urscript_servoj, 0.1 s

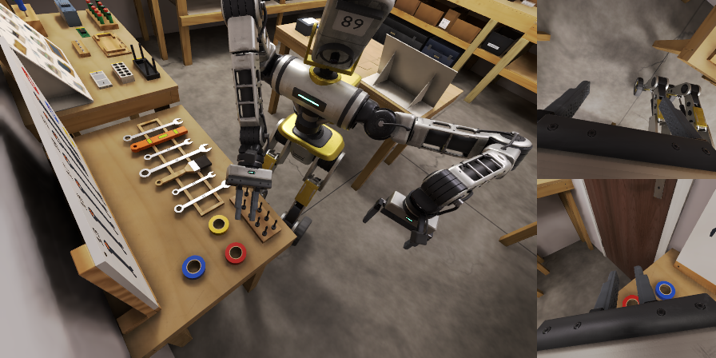R joints 141 -7 -146 113 8 -33 -33, 502 71 224, 73 50 -47, 63 -76 16, 26. L joints 34 107 -24 126 107 -90 28, 286 392 212, 0 0 -100, 0 -100 0, 110. Torso joints 334. Base. Camera 752 215 760, -56 -25 -79, -57 81 16
servoj([2.4523, -0.1282, -2.5484, 1.9774, 0.1406, -0.5774, -0.5762]) # right
rq_move(195) # right
servoj([0.5891, 1.8596, -0.4194, 2.1982, 1.8755, -1.5792, 0.4889]) # left
rq_move(0) # left
set_torso([0.334])
set_base([0.000, 0.000, 0.0000])

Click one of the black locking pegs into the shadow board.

servoj([2.4298, -0.1287, -2.5714, 1.9806, 0.6065, -0.5237, -0.8521]) # right
servoj([0.5894, 1.8599, -0.4207, 2.1985, 1.8749, -1.5784, 0.4888]) # left
set_base([0.000, 0.000, 0.0001])
